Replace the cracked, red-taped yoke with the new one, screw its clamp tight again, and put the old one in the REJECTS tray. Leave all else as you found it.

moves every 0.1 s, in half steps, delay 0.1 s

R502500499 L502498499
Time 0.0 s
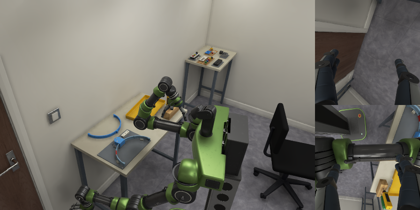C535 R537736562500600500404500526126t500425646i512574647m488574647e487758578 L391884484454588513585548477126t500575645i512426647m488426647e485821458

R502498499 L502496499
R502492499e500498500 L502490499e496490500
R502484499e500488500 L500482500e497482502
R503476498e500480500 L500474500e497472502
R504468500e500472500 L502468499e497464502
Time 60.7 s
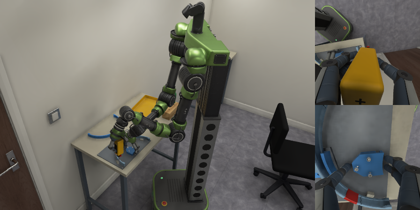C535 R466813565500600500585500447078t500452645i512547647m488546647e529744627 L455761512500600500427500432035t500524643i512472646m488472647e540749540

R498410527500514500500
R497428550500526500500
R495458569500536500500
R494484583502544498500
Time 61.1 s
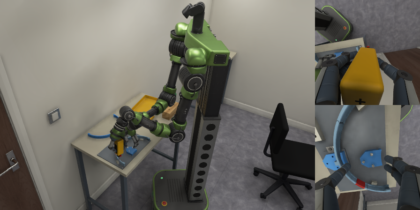C535 R465800570500600499579500439078t500452645i512547647m488546647e530745629 L455761512500600500427500432035t500524643i512472646m488472647e540749540

R492492586500546500500
R492494586500546500500
R492494584500546500500
R493502573502540500500
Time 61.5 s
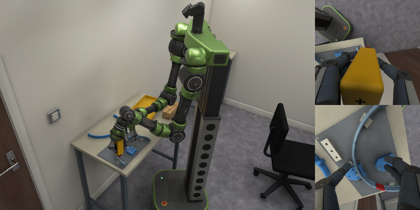C535 R464799584500600499560499420078t500452645i512547647m488546647e531747635 L455761512500600500427500432035t500524643i512472646m488472647e540749540

R494508557502532500500
R498510535502520500500
R500506520
hold
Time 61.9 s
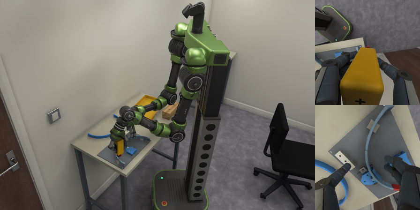C535 R463800593500600500544500410078t500452645i512547647m488546647e532748639 L455760512500600500427500432035t500524643i512472646m488472647e540749540

hold
hold
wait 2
R500506502t500509500i500492500m500492500
R500512502t500513500i500488500m500488500
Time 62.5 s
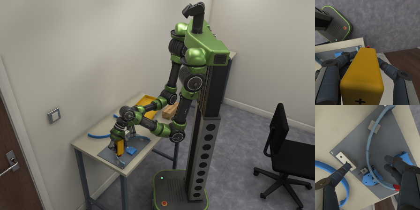C535 R463800594500600500544500410077t500452645i512547647m488546647e532748639 L455761512500600500427500432035t500524643i512472646m488472647e540749540

R502518502t500513500i500488500m500488500
R502520502t500512500i500488500m500488500
R502522502t500512500i500488500m500488500
R502522502t500512500i500488500m500488500
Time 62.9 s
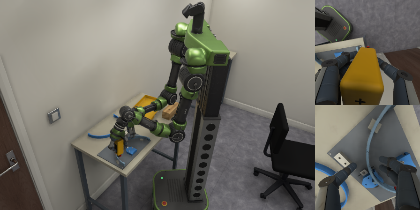C535 R463804594500600500544500410048t500467645i512532647m488532647e532748639 L455761512500600500427500432035t500524643i512472646m488472647e540749540

R502522500t500511500i500488500m500488500
R502522502t500502499i500497499m500498499
R502522502t500507498i500494498m500494498
R502522502t500501500i500499500m500499500
